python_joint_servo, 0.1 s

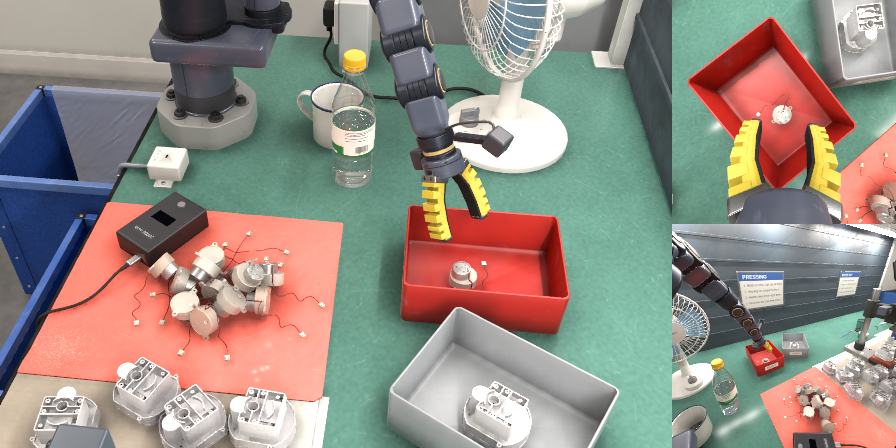R joints -33 16 -26 24 -87 -5 -51, 317 414 107, 33 36 -87, 72 -69 -1, 48. Camera 1007 341 724, -73 -9 -68, -12 99 0
arm.servo_j([-0.580, 0.272, -0.457, 0.411, -1.526, -0.093, -0.892])
arm.gripper.move(0.048)

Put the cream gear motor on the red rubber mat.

arm.servo_j([-0.508, 0.285, -0.551, 0.401, -1.138, -0.083, -1.155])
arm.gripper.move(0.046)
